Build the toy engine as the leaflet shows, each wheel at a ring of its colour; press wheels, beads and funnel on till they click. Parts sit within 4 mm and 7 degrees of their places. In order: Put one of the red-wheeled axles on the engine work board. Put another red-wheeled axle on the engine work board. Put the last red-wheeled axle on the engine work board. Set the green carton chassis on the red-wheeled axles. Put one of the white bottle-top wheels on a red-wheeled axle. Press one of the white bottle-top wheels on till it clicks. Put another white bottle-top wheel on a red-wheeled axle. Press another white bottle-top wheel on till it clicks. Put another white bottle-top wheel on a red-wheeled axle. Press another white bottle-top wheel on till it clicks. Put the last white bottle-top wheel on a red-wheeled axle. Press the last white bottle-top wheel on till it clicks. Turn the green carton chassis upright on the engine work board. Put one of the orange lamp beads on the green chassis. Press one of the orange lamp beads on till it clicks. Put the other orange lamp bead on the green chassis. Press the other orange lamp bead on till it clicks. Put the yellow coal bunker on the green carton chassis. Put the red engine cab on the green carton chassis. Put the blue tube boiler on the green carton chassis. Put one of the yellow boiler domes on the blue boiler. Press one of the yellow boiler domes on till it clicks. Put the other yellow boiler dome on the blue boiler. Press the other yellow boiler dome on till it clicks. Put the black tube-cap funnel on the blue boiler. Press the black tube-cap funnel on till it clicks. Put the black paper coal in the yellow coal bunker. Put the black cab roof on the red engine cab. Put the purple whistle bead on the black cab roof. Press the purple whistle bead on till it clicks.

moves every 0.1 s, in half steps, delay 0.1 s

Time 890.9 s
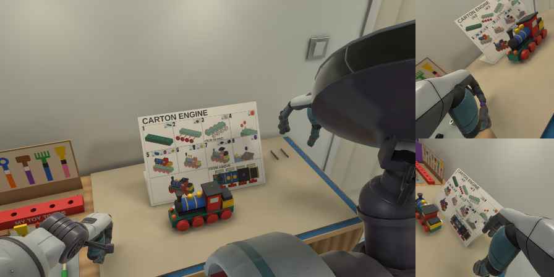C535 R573645466494600497434499575076t522510653i534606655m509606655e699615410 L429699396500600507496507400001t524459633i527430635m509446583e398610262

L538418522500524500500
L554424531500526500500m500499498
L567432538499528498500
L576438544499528498500e487514567
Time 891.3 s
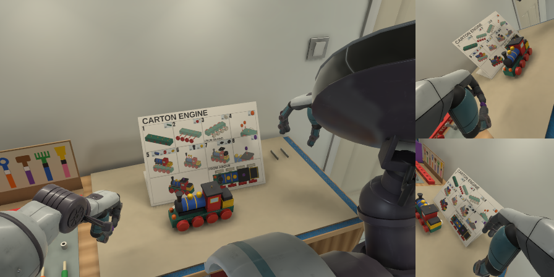C535 R573645466495600497434499575076t522510653i534606655m509606655e699616410 L439680401501600507477507403001t524459633i527430635m509445580e397610266

L579442547500526500500
L582442548500526500500
L586448546499526498500
L585454548500526500500
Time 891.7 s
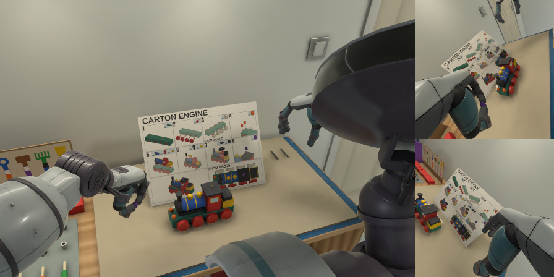C535 R573645466495600497434499575076t522510653i534606655m509606655e699615410 L456667411503600506458507409001t524459633i527430635m509445579e394613283

L585468548500526500500e500514597
L589482551500526500500e505512605
L591496552500526500500
L594508552499526498500
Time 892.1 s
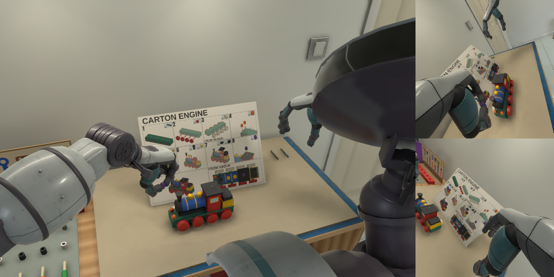C535 R573645466495600497434499575076t522510653i534606655m509606655e699615410 L472661420503600506444507418001t524459633i527430635m509445579e395615300

L593512555501526497500
L591520552502526499500
L584528547500526500500e529520596
L570532538500522500500e528520578
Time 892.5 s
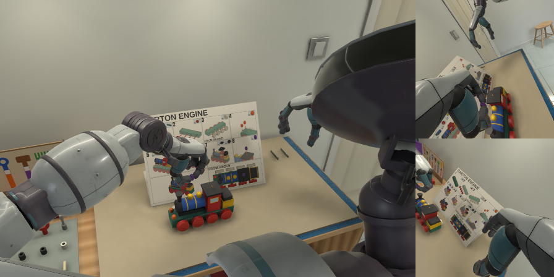C535 R573645466495600497434499575076t522510653i534606655m509606655e699616410 L494665432505600504427507432001t524459633i527430635m509445579e401623328

L553532529502518499500e525522557
L533534518502514499500
L517530509
L506522503500504500500
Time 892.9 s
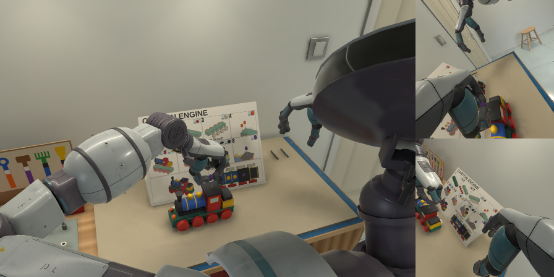C535 R573645466495600497434499575076t522510653i534606655m509606655e699615410 L504671437506600504419507441001t524459633i527430635m509445579e405626336

L503512501
hold
hold
hold
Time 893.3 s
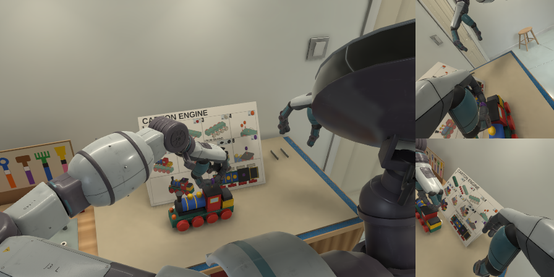C535 R573645466495600497434499575076t522510653i534606655m509606655e699615410 L505674438506600503418507443001t524459633i527430635m509445579e406628337

L498506501502500499500
L497512502
L498512504502500499500
L499510503
